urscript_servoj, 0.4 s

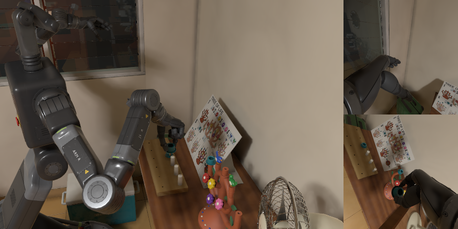R joints 8 66 20 132 68 -99 11, 339 -390 345, -2 -22 -98, 96 25 -8, 16, tips 15 24 124, 15 64 126, 7 45 63, -10 43 56, -22 42 51. L joints 31 86 17 136 68 -80 95, 383 333 577, 65 -39 -66, -70 -64 -31, 96, tips 15 12 123, 21 -106 124, 4 -106 125, -13 -107 122, -28 -104 102. Torso joints 367. Base. Camera -118 -1155 971, 45 75 -49, 86 -51 1
servoj([0.1465, 1.1464, 0.3553, 2.2990, 1.1811, -1.7327, 0.1885]) # right
rq_move(212) # right
set_thumb([0.015, 0.024, 0.124]) # right
set_index([0.015, 0.064, 0.126]) # right
set_middle([0.007, 0.045, 0.063]) # right
set_ring([-0.010, 0.043, 0.056]) # right
set_little([-0.022, 0.042, 0.051]) # right
servoj([0.5403, 1.5020, 0.2964, 2.3734, 1.1900, -1.3927, 1.6605]) # left
rq_move(0) # left
set_thumb([0.015, 0.012, 0.123]) # left
set_index([0.021, -0.106, 0.124]) # left
set_middle([0.004, -0.106, 0.125]) # left
set_ring([-0.013, -0.107, 0.122]) # left
set_little([-0.028, -0.104, 0.102]) # left
set_torso([0.367])
set_base([0.000, 0.000, 0.0000])

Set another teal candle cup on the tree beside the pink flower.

servoj([0.0159, 1.1687, 0.5171, 2.0789, 1.0423, -1.7332, 0.1818]) # right
rq_move(253) # right
set_thumb([0.015, 0.032, 0.123]) # right
set_index([0.016, 0.054, 0.123]) # right
set_middle([0.006, 0.045, 0.063]) # right
set_little([-0.021, 0.041, 0.052]) # right
servoj([0.4863, 1.5105, 0.3436, 2.3748, 1.1902, -1.3837, 1.6652]) # left
